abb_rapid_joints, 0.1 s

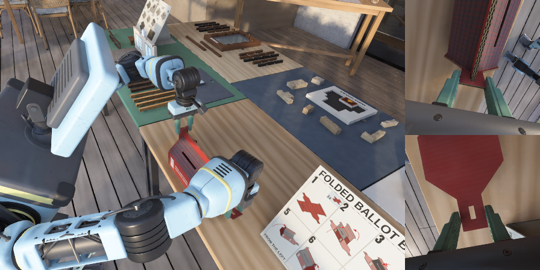R joints 145 11 -117 54 -61 84 104, 666 -129 875, -1 0 -100, 92 38 -1, 40. L joints 145 35 -89 92 -72 102 -8, 535 180 969, -1 0 -100, -92 -40 1, 39. Torso joints 270. Base. Camera 439 -575 1587, 17 75 -64, 98 -16 8
T_ROB_R: MoveAbsJ [144.6,11.1,-116.8,53.6,-61.1,84.2,103.7], vmax, fine, tool0;
T_ROB_R: g_MoveTo 39.7;
T_ROB_L: MoveAbsJ [145.4,35.3,-88.8,92.0,-72.5,102.4,-7.8], vmax, fine, tool0;
T_ROB_L: g_MoveTo 38.9;
Set_torso [269.7];
Set_base [0.0,0.0,0.0];

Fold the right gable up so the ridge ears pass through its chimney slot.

T_ROB_R: MoveAbsJ [147.6,8.7,-115.0,52.4,-59.4,87.9,105.7], vmax, fine, tool0;
T_ROB_R: g_MoveTo 36.1;
T_ROB_L: MoveAbsJ [145.4,35.3,-88.9,92.0,-72.5,102.3,-7.7], vmax, fine, tool0;
T_ROB_L: g_MoveTo 29.8;
